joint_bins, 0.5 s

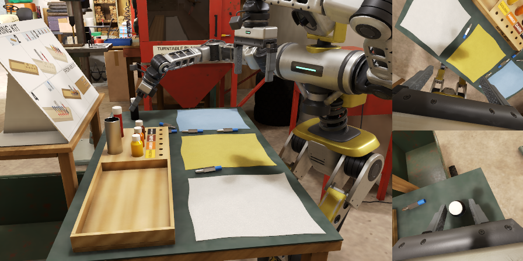R joints 51 88 -55 98 -118 62 -129, 463 -558 58, 47 -32 -82, -56 -83 0, 52. L joints 126 16 -88 95 -54 98 -98, 342 7 275, 0 0 -100, 0 -100 0, 110. Torso joints 306. Base. Camera 937 634 453, -51 -78 -37, -83 55 -1

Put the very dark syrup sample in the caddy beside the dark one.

128 126 128 126 127 127 127 120 128 128 128 128 128 128 128 255 128 128 128 128
